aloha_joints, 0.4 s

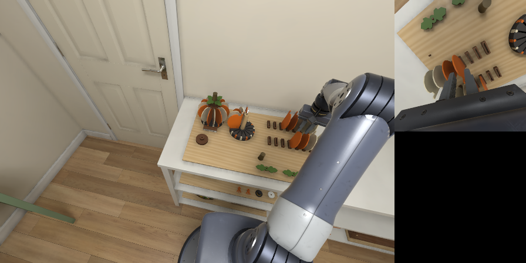R joints 21 52 62 0 66 -5, 590 -199 988, 1 0 -100, 27 96 1, 20. Torso joints 570. Base. Camera 15 169 1589, 60 14 -79, 22 -97 0
[0.363, 0.902, 1.083, 0.007, 1.145, -0.095, 0.19, 0.570, 0.000, 0.000, 0.000]

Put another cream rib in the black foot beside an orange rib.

[0.474, 0.968, 0.998, -0.001, 1.162, -0.428, 0.19, 0.570, 0.000, 0.000, 0.000]
